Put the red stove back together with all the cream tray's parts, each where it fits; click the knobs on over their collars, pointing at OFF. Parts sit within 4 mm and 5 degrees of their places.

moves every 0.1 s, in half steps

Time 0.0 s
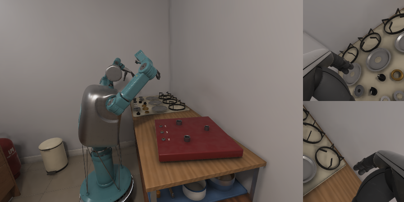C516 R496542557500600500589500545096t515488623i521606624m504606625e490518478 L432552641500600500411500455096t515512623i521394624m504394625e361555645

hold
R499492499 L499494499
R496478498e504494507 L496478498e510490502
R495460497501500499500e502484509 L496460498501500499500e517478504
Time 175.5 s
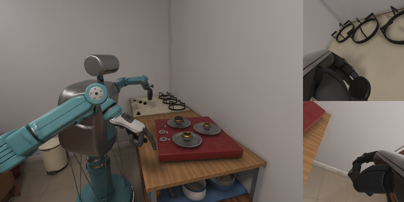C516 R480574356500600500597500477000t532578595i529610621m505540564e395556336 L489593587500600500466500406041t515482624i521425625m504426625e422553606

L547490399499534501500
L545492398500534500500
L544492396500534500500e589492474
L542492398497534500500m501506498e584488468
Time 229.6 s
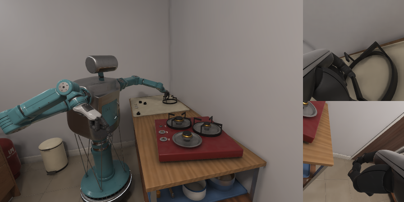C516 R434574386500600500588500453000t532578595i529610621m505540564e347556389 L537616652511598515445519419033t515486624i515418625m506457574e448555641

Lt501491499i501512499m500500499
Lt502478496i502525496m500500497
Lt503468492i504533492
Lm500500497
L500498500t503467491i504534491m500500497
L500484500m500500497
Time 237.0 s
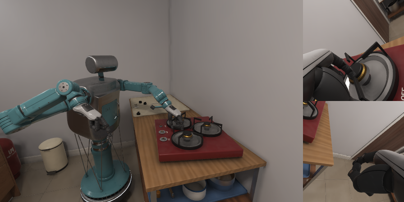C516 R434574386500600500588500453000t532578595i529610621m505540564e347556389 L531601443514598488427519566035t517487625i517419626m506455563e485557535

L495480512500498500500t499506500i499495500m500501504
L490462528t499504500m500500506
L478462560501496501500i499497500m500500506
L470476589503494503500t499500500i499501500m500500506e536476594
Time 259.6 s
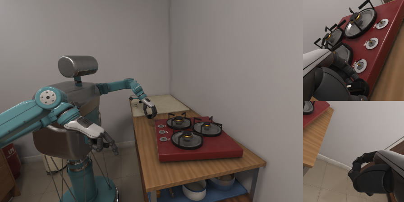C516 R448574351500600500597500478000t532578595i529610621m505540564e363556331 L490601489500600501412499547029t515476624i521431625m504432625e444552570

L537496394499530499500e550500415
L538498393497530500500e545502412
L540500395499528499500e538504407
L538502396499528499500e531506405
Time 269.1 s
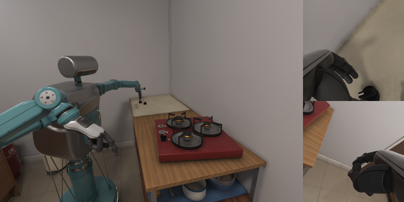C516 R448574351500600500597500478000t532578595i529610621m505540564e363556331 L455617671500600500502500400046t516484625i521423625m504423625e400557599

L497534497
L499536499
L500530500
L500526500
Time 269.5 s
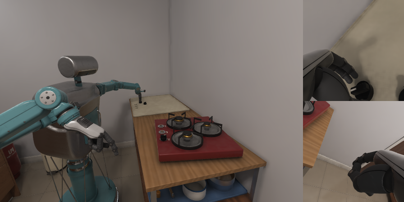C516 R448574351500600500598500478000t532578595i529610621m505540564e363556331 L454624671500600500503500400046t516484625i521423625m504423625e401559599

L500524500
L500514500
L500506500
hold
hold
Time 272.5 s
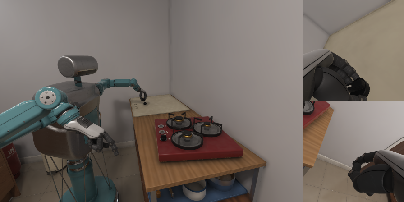C516 R448574351500600500597500478000t532578595i529610621m505540564e363556331 L469603612500600501433501426029t514475624i522430625m504432625e379554601

L524490398497538500500
L524488398497538500500t504472491i499521494m500509497
L526490397499538501500t505469489i498523493m500510497
L527492398500538500500t504475492i498518494m500507497
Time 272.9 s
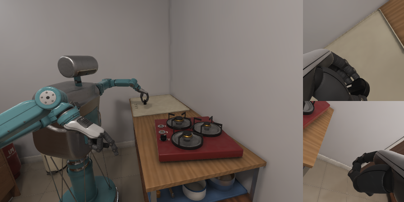C516 R448574351500600500597500478000t532578595i529610621m505540564e363556331 L475601590500600500415500448029t515475624i522430626m504432625e384553601

L525494399500538500500t503478493i499517495m500506498
L524494398499538501500
L524494398497538500500m501506498
L525494399499538499500
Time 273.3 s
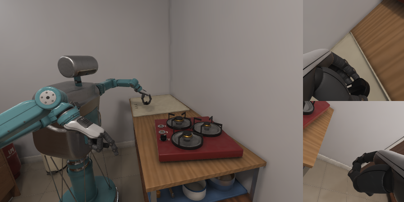C516 R448574351500600500597500478000t532578595i529610621m505540564e363556331 L480600569500600500403500474029t516476624i522430625m504433625e394554600

L524494398500538500500
L524496398500538500500
L525498399500538500500
L525498399499538501500e568496477
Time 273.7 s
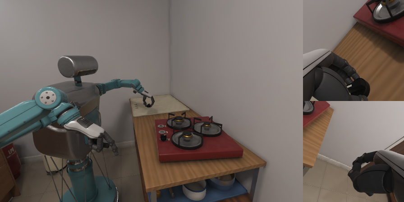C516 R448574351500600500597500478000t532578595i529610621m505540564e363556331 L486599547500600501400500502029t516476624i522430625m504432625e408555597

L524498398497538500500
L525496399499538499500t502475493i498518495
L524498401500538500500t502477493i498517495
L524500398500538500500
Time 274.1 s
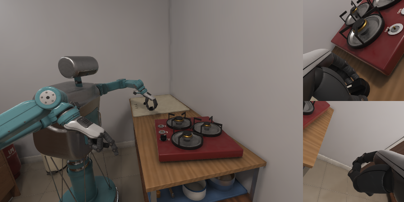C516 R448574351500600500598500478000t532578595i529610621m505540564e363557331 L492598525500600500405500531030t516476624i521430625m504432625e423555590

L524500398499538499500
L524502398499538499500
L525502399500538500500t502474492i500519494m500507497
L525502399500538500500t501477493i500517495m500506498e559498434
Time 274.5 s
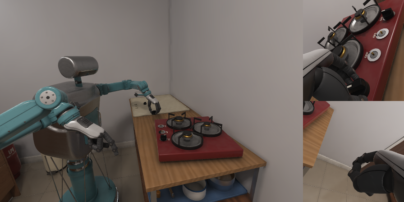C516 R448574351500600500597500478000t532578595i529610621m505540564e363557331 L497599503500600501417499556029t516476624i521430625m504433625e438556578

L524502398499538499500e555498429
L523504399499538499500t502474492i499519495m501507498e551504425
L524508401500538500500t503471490i499521493m501508497e548508419
L525508399499538499500t504468489i499523493m501510497e545508412
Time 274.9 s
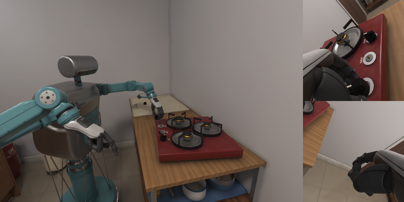C516 R448574351500600500597500478000t532578595i529610621m505540564e363556331 L503600481500600501437499577029t515476624i522430625m504432625e450556561

L524508401499538499500
L522508405499536499500
L518508422499528499500
L512508444500520500500
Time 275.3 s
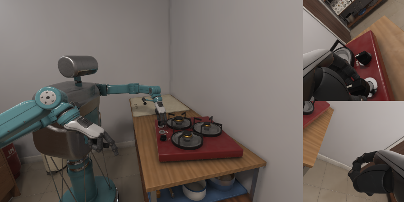C516 R448574351500600500597500478000t532578595i529610621m505540564e363556331 L508602461500600500459500591029t514476624i522431626m505433625e457559541

L507504472500510500500
hold
L500500500499500499500t504471490i498520493m500508497
Lt504477494i498516495m500506498
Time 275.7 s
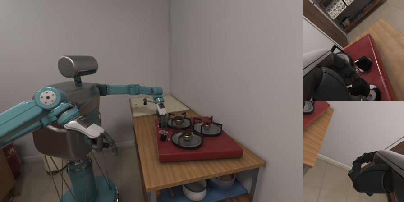C516 R448574351500600500598500478000t532578595i529610621m505540564e363556331 L508602457500600500463500593029t514476624i522431626m505433625e458559537

L500502500
L501516501500496500500
L503532503500492500500t503476493
L503536503
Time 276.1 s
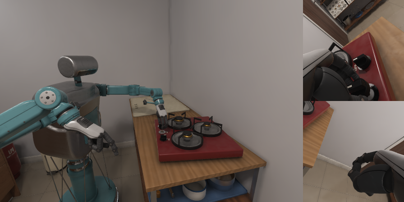C516 R448574351500600500598500478000t532578595i529610621m505540564e363556331 L509606458500600500460500592030t516476625i521431625m504433625e458561537

L503530500
L501524499
L500522500
hold
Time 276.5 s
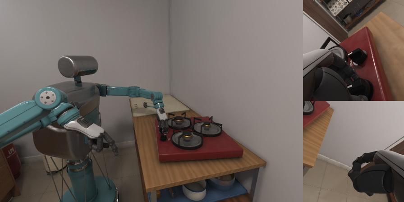C516 R448574351500600500597500478000t532578595i529610621m505540564e363556331 L509611458500600500460500592030t516476624i521430625m504433625e457564537

L500504500
Lt502475493i499518495
hold
Lt503472491i499519494m500507497
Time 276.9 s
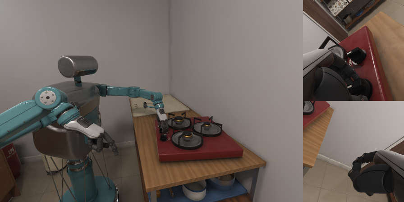C516 R448574351500600500598500478000t532578595i529610621m505540564e363556331 L509612458500600500460500591029t516476624i521431625m504433625e457564537

L500500500500504500500t503470490i499520493m500508497
L500500500500510500500t503467488i499522492m500509496
L500502500500508500500
L500504500
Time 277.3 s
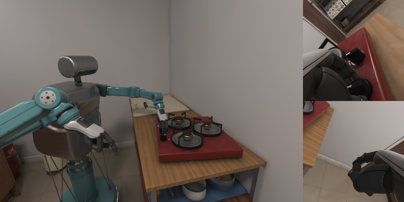C516 R448574351500600500597500478000t532578595i529610621m505540564e363556331 L509612458500600500464500593029t515476624i522431625m504433624e457565536

L500504500m501508497
L500506500
L500510500e500498500
L500516500
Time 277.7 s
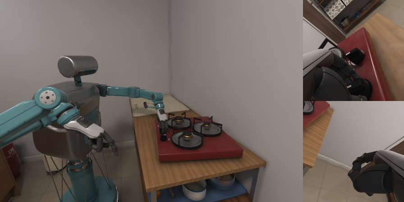C516 R448574351500600500598500478000t532578595i529610621m505540564e363556331 L509612458500600499464501593029t515476624i522431625m504433624e457565537

L500524500
L499530501
L499530501
L500526503
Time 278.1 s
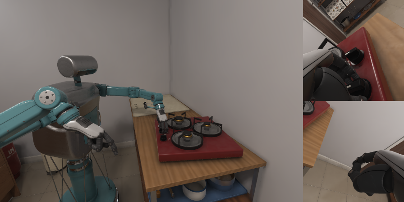C516 R448574351501600500598499478000t532578595i529610621m505540564e363556331 L509613458501600499464502593029t514477624i522432625m504434624e457565537

L500514503
L500502503
L500498500
L500494500
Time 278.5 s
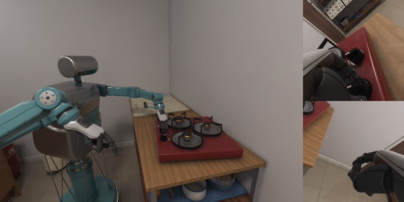C516 R448574351500600500597500478000t532578595i529610621m505540564e363556331 L509612458500600500464500593029t514476624i522431625m504433624e457565536

hold
Lt503470490i498519494
Lt504467488i498521494m500509497
hold
Lt503475493i499516496m500507498
L500498500t501491498i500506498m500502499
L500500500t500501500i500500499m501500500
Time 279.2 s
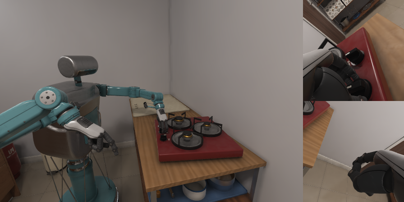C516 R448574351500600500598500478000t532578595i529610621m505540564e363556331 L509612458500600499464501593031t514477624i521430625m504432625e457565537

Lt500501500i500499500m501499500
Lt500502500i500498500m500498500
Lt500502500i500498500m500498500
L500496500t500506500i500495500m500494500
L500472500i500493500m500493500
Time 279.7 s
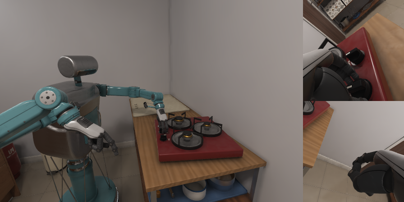C516 R448574351500600500598500478000t532578595i529610621m505540564e363556331 L509612458500600500464500593038t514481624i521427625m504429625e457564537

L500446506t501504500i500496500
L494442535500492500500t501501500
L488454567500486500500m500499500e489468572
L484472593500480500500
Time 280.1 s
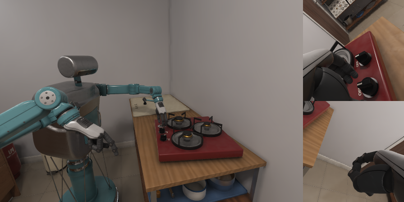C516 R448574351500600500598500478000t532578595i529610621m505540564e363556331 L508601465501600500459501591046t515484624i521422625m504423625e456558545

L480488604501476501500
L480498607501476501500
L480502607500476503500
L480506607499476501500
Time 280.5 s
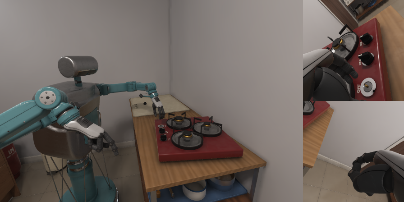C516 R448574351500600500598500478000t532578595i529610621m505540564e363557331 L503599487500600500443501582046t515484625i521422625m504423625e447558565

L481506608500476500500e442496582
L481506608501476501500e438492574
L480506607501476501500e434496567
L480510607501476501500e431500561
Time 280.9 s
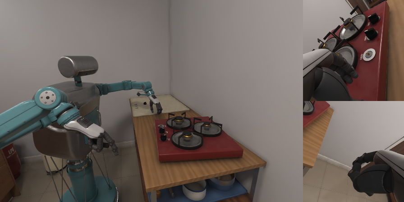C516 R448574351500600500598500478000t532578595i529610621m505540564e363556331 L499600511501600500429501571046t515484625i521422625m504423625e434557582

L481510608501476501500e429498556
L481510608501476501500
L480508607500476500500
L480510607500476500500
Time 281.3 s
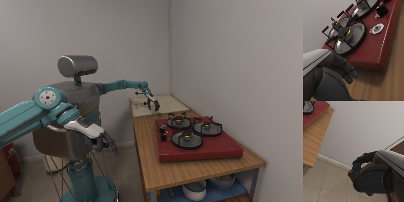C516 R448574351500600500598500478000t532578595i529610621m505540564e363556331 L494603534501600500418501557046t515484625i521422625m504423625e418557593

L481510608500476500500
L480510607500476500500
L480510607500476500500
L480512607501474501500
